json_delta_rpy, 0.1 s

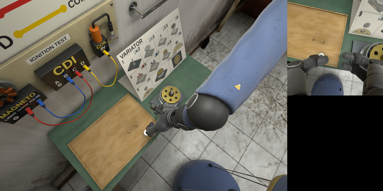R 686 -29 93, 33 2 -94, 6 -100 0, 35, tips 0 -29 159, 15 28 160, -15 28 160. Base. Camera 643 141 750, 22 -32 -92, -77 -64 4

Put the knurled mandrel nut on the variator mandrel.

{"arm": {"position": {"x": -1.1, "y": 13.8, "z": -7.1}, "rotation": {"roll": -0.2, "pitch": 4.3, "yaw": 0.0}}}
